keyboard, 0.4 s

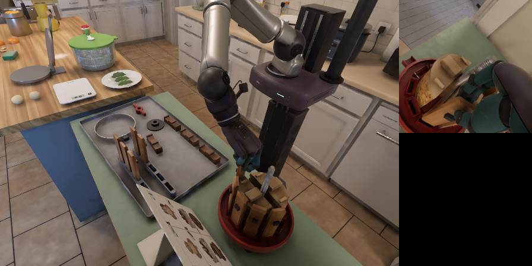R 139 460 402, 1 100 -2, 74 -2 -67, 7, tips 15 36 124, 24 58 125, 7 58 125, -10 43 56, -22 42 51. Base. Camera 1536, 2 66 75, 100 -4 0

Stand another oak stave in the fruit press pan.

> a1 f10 x7
